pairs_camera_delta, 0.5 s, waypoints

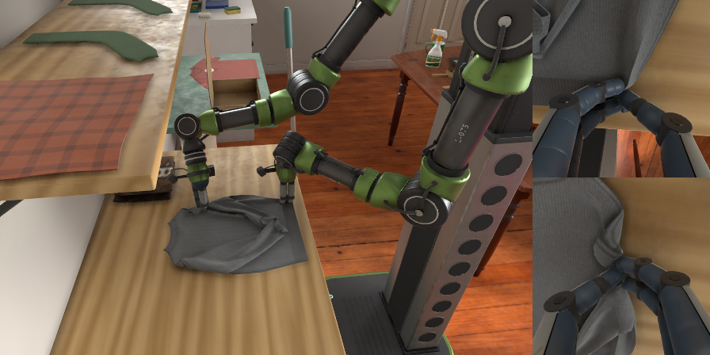R -189 81 1144, 1 79 61, -33 -57 75, 0, tips 0 -8 144, 12 4 146, -12 5 147. L 57 63 1166, 0 79 61, -11 -61 79, 0, tips 0 4 145, 12 -6 146, -12 -5 146. Base. Camera 784, -1 -79 -61

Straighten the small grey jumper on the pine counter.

R: position x=+0 y=-5 z=-6 rotation rx=+0.1 ry=+0.3 rz=+0.2 grip=+1 thumb thumb_x=+0 thumb_y=+27 thumb_z=-17 index index_x=+0 index_y=-22 index_z=-13 middle middle_x=+0 middle_y=-24 middle_z=-14 | L: position x=+2 y=-5 z=-7 rotation rx=-0.1 ry=+0.2 rz=+0.2 grip=+1 thumb thumb_x=+0 thumb_y=-30 thumb_z=-21 index index_x=+0 index_y=+24 index_z=-13 middle middle_x=+0 middle_y=+23 middle_z=-13 | base forward=+0 left=+1 turn_left=+0.0
